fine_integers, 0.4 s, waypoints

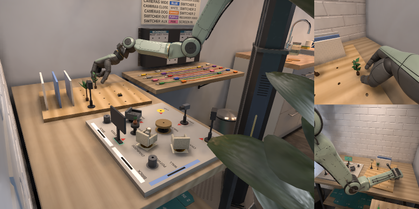R 690 173 53, -4 57 -82, 100 6 0, 14, tips 19 33 148, 20 79 150, 8 52 89, -14 49 80. Base. Camera 60 1111 397, 27 -88 -40, -95 -32 5
68977,17347,5253,-18117,-19201,-5677,1361,1929,3309,14849,2030,7945,15005,816,5214,8944,-1351,4872,7961,0,0,0

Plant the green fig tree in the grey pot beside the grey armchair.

68791,19987,3825,-18144,-19220,-5686,1328,1925,3367,14849,2030,7745,15005,822,5187,8914,-1353,4866,7918,-11,-1,-1
